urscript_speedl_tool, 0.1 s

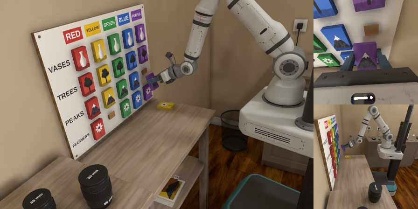R -67 499 1204, -81 40 42, 48 6 87, 55. Camera 1436, -4 47 88, 100 9 0

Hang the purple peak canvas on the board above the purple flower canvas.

speedl(in_tool([0.082, 0.032, -0.004, -0.08, 0.70, -0.11]), a=5)
rq_move(129)
